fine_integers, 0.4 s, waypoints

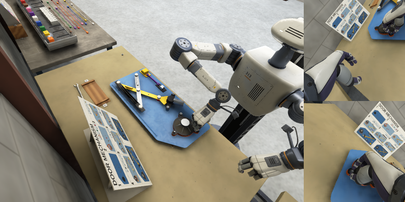R 438 24 54, 7 1 -100, 99 15 7, 4, tips 15 32 124, 16 58 125, 7 45 63, -10 43 56, -22 42 51. L 421 299 162, 0 -1 -100, -91 42 0, 47, tips 15 -16 124, 24 -78 125, 6 -78 125, -10 -41 66, -21 -39 60. Base. Camera 901 301 826, -32 -55 -77, -89 44 6
43837,2395,5358,20148,23466,746,411,1460,3241,12371,1581,5827,12507,659,4477,6261,-1011,4298,5627,-2197,4212,5119,42116,29866,16239,16834,-26489,70,4651,1535,-1609,12440,2389,-7760,12526,633,-7759,12528,-976,-4064,6580,-2110,-3879,5996,0,0,0

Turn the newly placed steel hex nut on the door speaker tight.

43815,2629,5330,20148,23496,781,1604,1549,2542,12425,1481,6827,12507,664,4399,6844,-1002,4125,6107,-2092,3899,5770,42135,29902,16217,16831,-26485,74,4632,1540,-1619,12442,2388,-7751,12527,636,-7750,12530,-979,-4070,6581,-2086,-3872,5998,2,-8,-2
